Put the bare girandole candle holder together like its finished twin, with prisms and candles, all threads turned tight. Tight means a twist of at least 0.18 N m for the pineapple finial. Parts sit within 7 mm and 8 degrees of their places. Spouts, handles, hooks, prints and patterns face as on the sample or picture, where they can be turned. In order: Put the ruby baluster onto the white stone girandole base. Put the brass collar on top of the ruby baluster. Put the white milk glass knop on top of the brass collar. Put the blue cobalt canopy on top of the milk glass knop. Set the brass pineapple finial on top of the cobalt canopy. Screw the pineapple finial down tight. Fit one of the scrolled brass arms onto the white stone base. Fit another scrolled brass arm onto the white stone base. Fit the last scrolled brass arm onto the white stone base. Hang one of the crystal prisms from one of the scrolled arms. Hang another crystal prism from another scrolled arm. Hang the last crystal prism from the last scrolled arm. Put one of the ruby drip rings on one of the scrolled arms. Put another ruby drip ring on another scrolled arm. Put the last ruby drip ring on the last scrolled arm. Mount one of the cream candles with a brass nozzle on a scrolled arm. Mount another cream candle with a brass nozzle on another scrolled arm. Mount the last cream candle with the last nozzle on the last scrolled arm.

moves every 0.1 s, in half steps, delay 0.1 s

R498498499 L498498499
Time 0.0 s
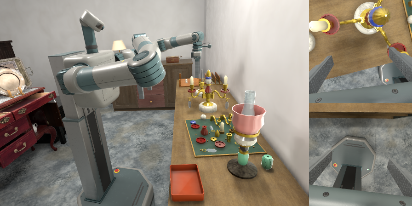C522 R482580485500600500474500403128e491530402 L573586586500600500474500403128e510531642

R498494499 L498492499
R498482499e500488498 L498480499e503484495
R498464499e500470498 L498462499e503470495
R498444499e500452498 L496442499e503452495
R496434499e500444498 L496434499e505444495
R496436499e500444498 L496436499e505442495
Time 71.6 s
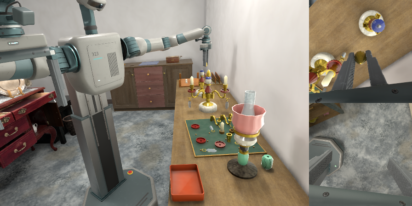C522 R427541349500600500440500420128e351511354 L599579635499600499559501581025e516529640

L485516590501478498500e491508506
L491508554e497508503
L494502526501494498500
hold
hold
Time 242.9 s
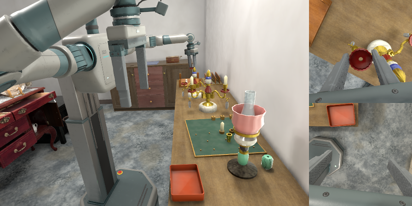C522 R485541368500600500474500403128e413511344 L579592669509600503552498414051e488523662

hold
hold
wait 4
L497496497
hold
hold
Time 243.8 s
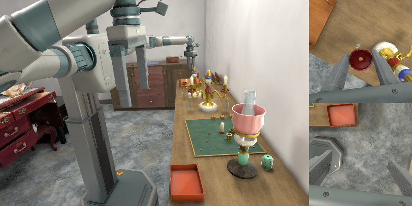C522 R485541368500600500474500403128e413510344 L579595673509600503552498415051e488524662

hold
hold
L497514497
L497530497500500498500
L497546497
L497552497
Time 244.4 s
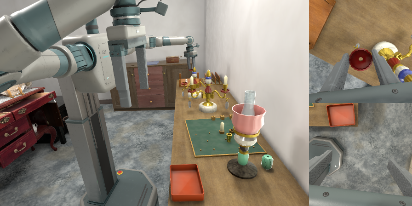C522 R485541368500600500474500403128e413510344 L579597672509600503552498415051e488524662

L498550499
L498542499
L498534499
L497528497
L497528497e510498498
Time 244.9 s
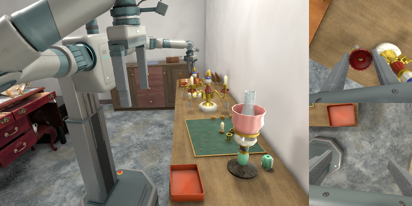C522 R485541368500600500474500403128e413510344 L579606672510599503552497415051e488526662

L496530499e511498495
L498528499e507502494
L498524499
L498516499
hold
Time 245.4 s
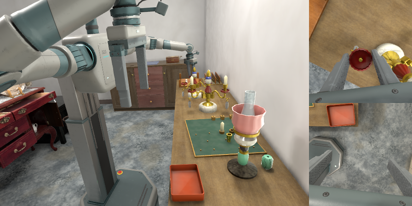C522 R485541368500600500474500403128e413510344 L579612672510599503552497415051e489526661

hold
hold
hold
L498498499500500500512
hold
hold
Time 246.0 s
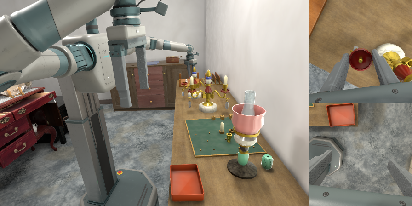C522 R485541368500600500474500403128e413510344 L579613672510599503552497415057e489527661

hold
L498482499
L496458499
L498422490
L500392473
L505370453
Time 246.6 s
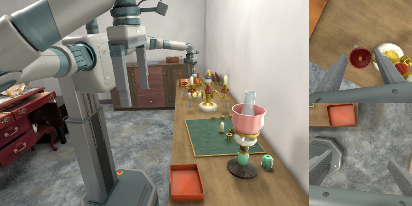C522 R485541368500600500474500403128e413510344 L579610672510599503552498415063e488526662

L509362438500502502500
L511364421500502502471
L511376404
L507398385500500502500e531476482
Re506506501 L500426368499500502500e535478483
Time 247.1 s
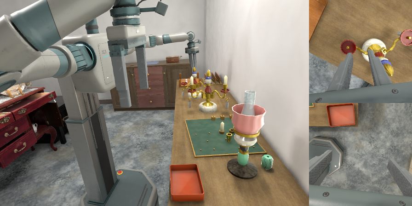C522 R485541368500600500474500403128e413510344 L581584660510599503551498414034e489522661

L496452353
L493472345499500502500
L490480342
L492484341499502504500
L492484341
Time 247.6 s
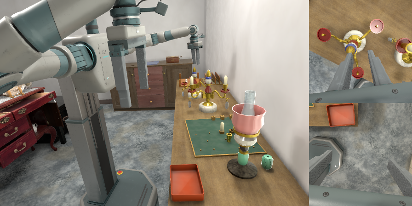C522 R485541368500600500474500403128e413511344 L581574633509600503552498414034e495519658

L496484340e568486450
L497484340497500503500
L500482341
L500480341497500503500
L502482341
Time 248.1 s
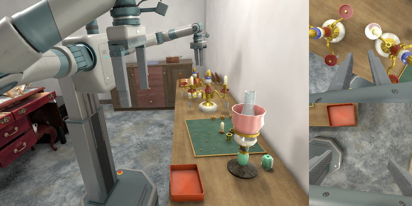C522 R485541368500600500474500403128e413511344 L581572602507600503551499414034e507517649

L502488341499502502500e580482416
L502494341499502502500
L502508343
L501524345
L500544352499500502500
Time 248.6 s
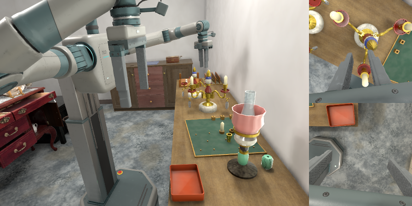C522 R485541368500600500474500403128e413511344 L582570572505600502551499414034e522514634

L502560357
L503572361e561526396
Re502500500 L501580364499502502500
L502582366
L500582366
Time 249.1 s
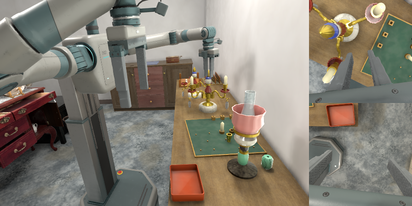C522 R485541368500600500474500403128e413512344 L583581544504600502551500414034e535518615

L500584366496500501500
L502584368
L502584368496500501500
L502584368
L502584368498502500500
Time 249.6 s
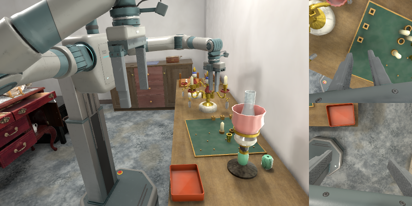C522 R485541368500600500474500403128e413511344 L584597518502600501550500413034e543525593

L502584368
L501582370498502500500e507548360
L502580374
L501570388
L501556411
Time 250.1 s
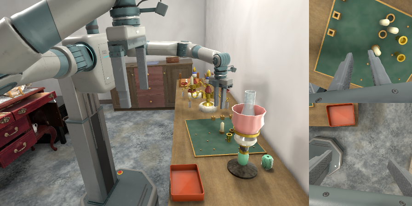C522 R485541367500600500474500403128e413511344 L585614492500600501549500413034e546535568

L500538440
L500520467
hold
hold
L498498500
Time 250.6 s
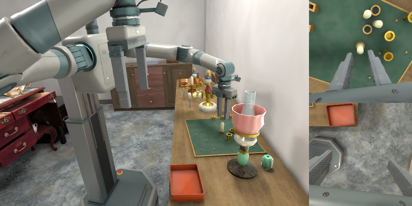C522 R485541367500600500474500403128e413511344 L585622480501600501549500413034e545540554

hold
hold
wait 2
L499498506
hold
L499498506
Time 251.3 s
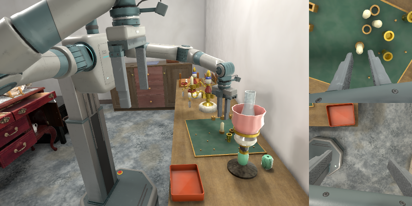C522 R485541367500600500474500403128e413511344 L585622480501600500549500413034e545540554

hold
hold
hold
L499520504499500502500
L497540505499498502500
L497562505
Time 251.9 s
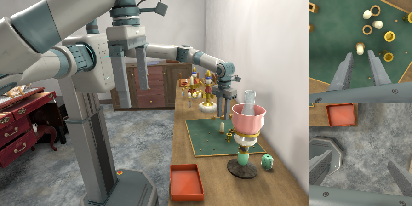C522 R485541367500600500474500403128e413511344 L585623480500600500549500413034e544541555

L497570503
L499562502
L499546502
L499528502500500500500
hold
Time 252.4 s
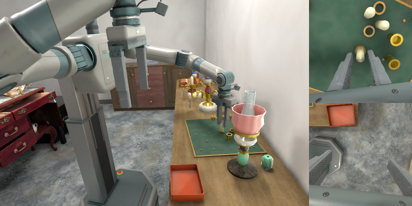C522 R485541367500600500474500403128e413511344 L585635480500600500550500413034e543548553

hold
hold
hold
L499498502500500500466
hold
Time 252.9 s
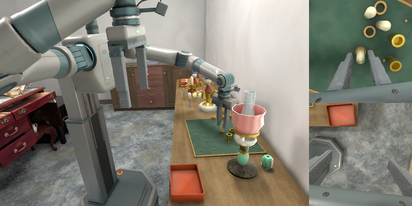C522 R485541367500600500474500403128e413511344 L585636480499600500550500413029e542549552

hold
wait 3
L499472502e504478499
L497446497
L502424473
L503416444
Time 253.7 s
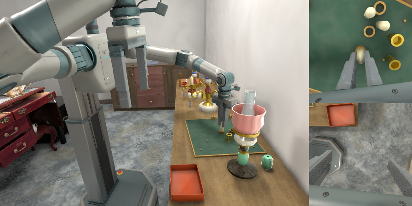C522 R485541367500600500474500403128e413511344 L585633480500600500550500413016e543547552

L505426410
L507436393
L506454400
L506468422
L503480454
